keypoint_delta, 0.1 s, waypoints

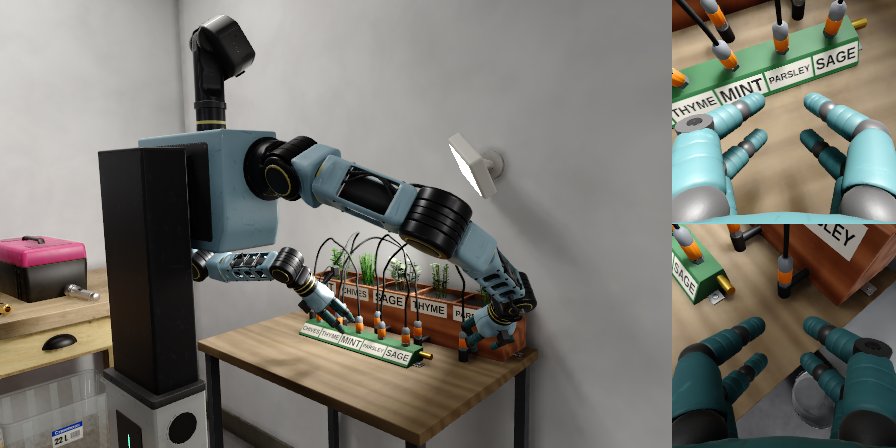R 329 403 1110, -7 68 73, 99 -3 12, 30, tips 19 -23 131, 19 24 131, -19 23 131, -19 -24 131. L 3 396 1248, 58 75 33, 45 5 -89, 31, tips 19 24 131, 19 -23 131, -19 -23 131, -19 23 131. Base. Camera 1305, 0 11 99, 100 2 0

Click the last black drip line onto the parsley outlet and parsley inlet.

done
